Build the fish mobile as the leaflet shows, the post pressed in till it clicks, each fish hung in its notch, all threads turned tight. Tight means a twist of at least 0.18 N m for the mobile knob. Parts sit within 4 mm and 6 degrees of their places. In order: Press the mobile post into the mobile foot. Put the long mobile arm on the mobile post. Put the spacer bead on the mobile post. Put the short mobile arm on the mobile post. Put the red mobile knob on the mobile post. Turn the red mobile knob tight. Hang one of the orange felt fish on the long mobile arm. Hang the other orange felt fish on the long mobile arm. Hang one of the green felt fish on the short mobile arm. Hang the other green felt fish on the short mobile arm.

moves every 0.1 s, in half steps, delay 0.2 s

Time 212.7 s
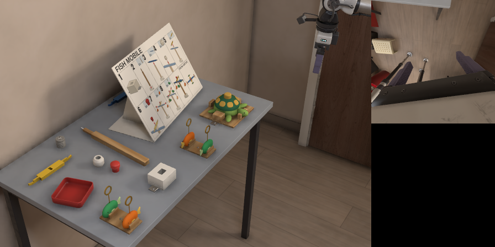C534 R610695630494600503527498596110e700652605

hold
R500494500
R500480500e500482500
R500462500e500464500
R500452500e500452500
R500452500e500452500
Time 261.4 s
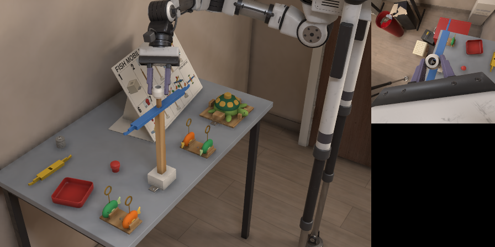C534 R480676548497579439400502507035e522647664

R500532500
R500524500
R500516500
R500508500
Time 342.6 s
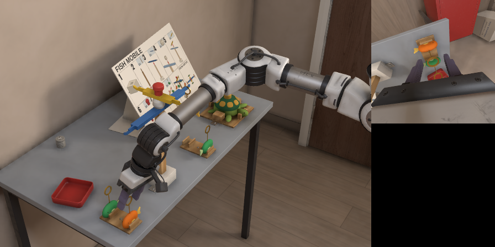C534 R459735501466594502446482418052e546657557

hold
R500500500500500500472
hold
hold
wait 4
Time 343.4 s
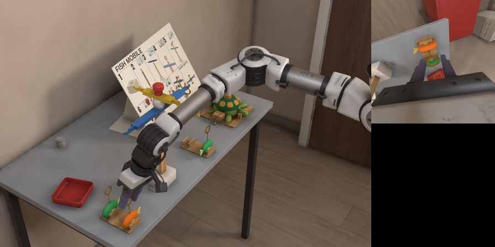C534 R459735500466594502446482418029e546657557

hold
R500500500500500500495
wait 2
R502476501
R503452499500502500500
R502436496502512501500
R503440495500522500500
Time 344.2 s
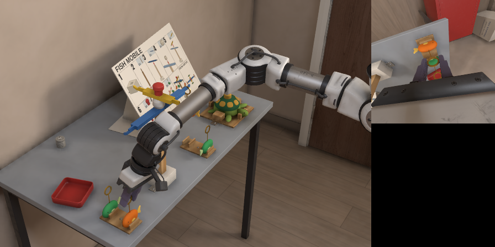C534 R459730501466594502445482418029e547655558

R504448493500532500500
R504460497500538500500
R501466498500540500500
R497468501500538500500
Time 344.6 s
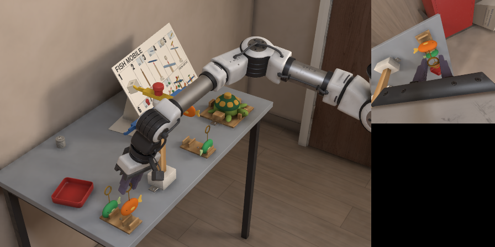C534 R460720500467594509430482431029e546648555

R496466500501538498500
R495468504501540498500
R493466505500540500500
R493468508500540500500
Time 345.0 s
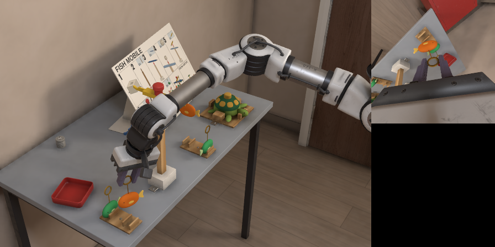C534 R459713500471594518414483452029e544644549

R493468510500538500500
R492470511502538501500
R491470513502538501500
R491470513500540500500
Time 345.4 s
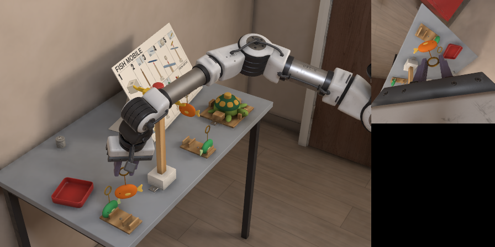C534 R457707502477594525404482477029e542642544

R491470516500540500500
R494472515500540500500
R495472518500538500500
R495472518500538500500
